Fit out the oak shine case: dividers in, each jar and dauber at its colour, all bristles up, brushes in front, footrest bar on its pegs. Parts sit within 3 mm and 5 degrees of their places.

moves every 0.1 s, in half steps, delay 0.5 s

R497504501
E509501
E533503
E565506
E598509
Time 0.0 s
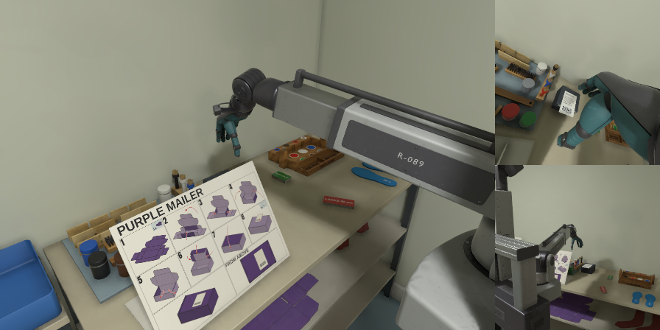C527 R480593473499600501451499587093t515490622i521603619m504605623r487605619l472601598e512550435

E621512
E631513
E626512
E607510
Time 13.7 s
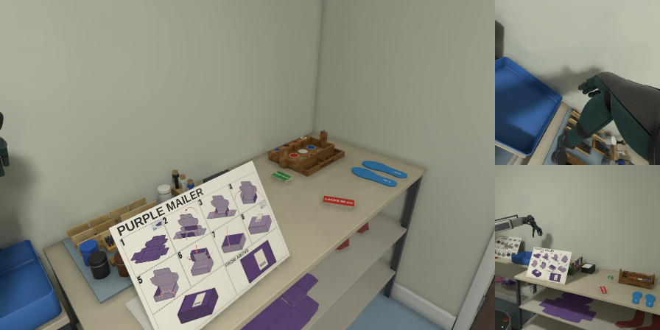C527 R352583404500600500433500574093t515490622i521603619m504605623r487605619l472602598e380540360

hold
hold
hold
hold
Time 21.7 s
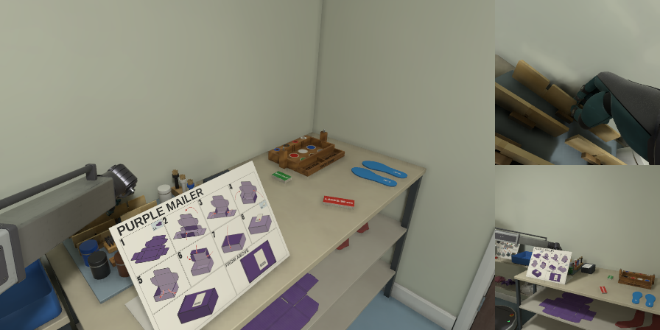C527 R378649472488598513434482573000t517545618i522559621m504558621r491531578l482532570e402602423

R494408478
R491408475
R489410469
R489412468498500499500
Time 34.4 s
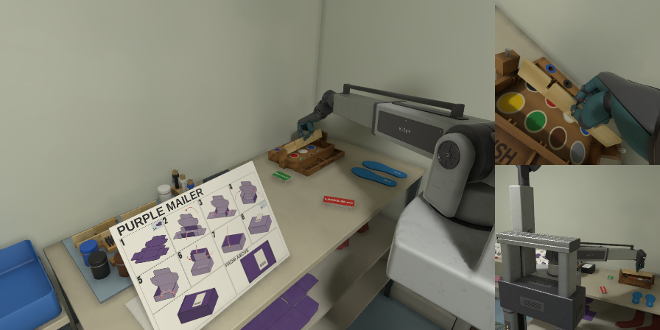C527 R561641597500600502426499567000t517545618i522559621m504558620r491531578l482532570e587589556

R496512498
R496508498
R494506498
R496508498497500501500
R499508502497500503500
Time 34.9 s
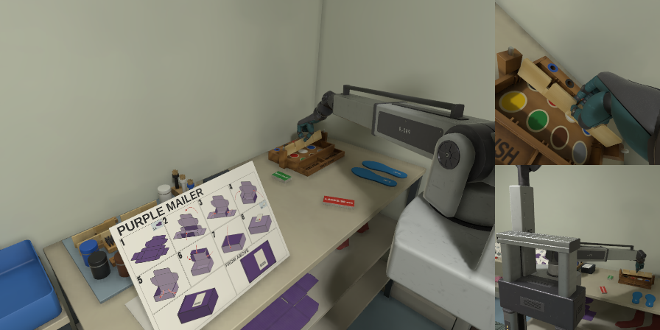C527 R561643596500600501425499567000t517545618i522559621m504558620r491531578l482532570e587590556

R498506504497500503500
R497504503
R494502504
R493502506501500503500
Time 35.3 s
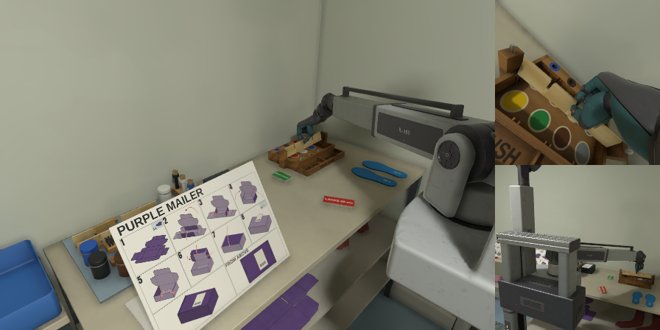C527 R561645596500600501425499567000t517545618i522559621m504558620r491531578l482532570e587591555

R498504499511500511500
R505506493519498516500
R506510490524500521500
R509514489524500521500
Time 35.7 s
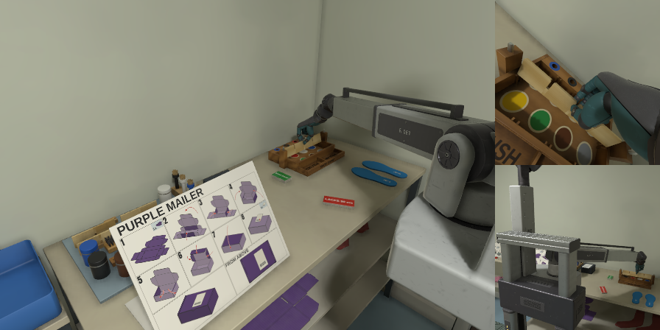C527 R561646596498600499426500567000t517545618i522559621m504558620r491531578l482532570e588593557

R506516491516500515500
R502518494506500507500
R501520498
R498522499502500501500
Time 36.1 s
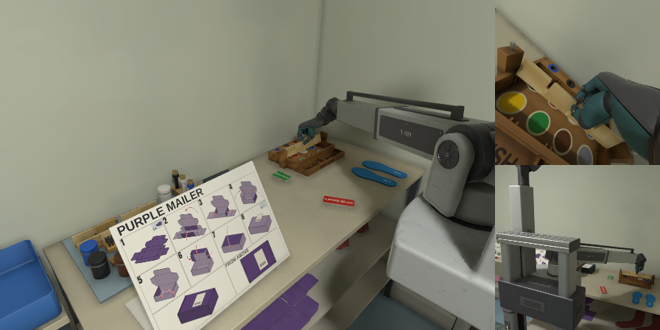C527 R561646596490599508426487565000t517545618i522560621m504558620r491531578l482532570e591595553

R496520498
R498516499
R496512498
R497508501
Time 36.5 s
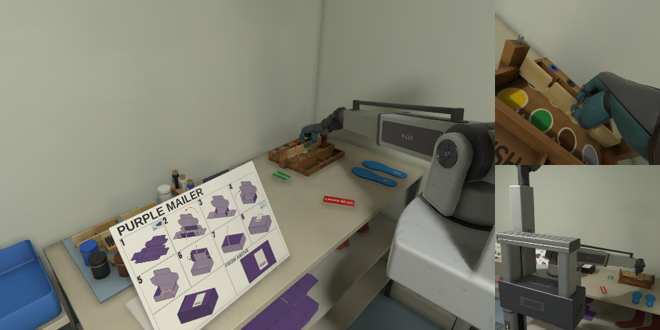C527 R563650595481597518427474564000t517545617i522560621m504558620r491531578l482532570e596603547

hold
hold
Rt498497499i500503500m500503499
Rt497490501i499503500
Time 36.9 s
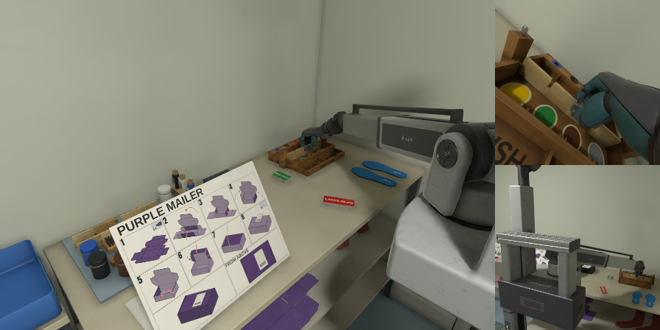C527 R562654595480596518428473564000t517545617i522560621m504558620r491531578l482532570e597607547

Rt498489502i499503500m501503500
Rt498486503i499503500m501503500
Rt498491502i500506501m500506501
Rt498495502i500503501m499506502
Ri500500501m499503502
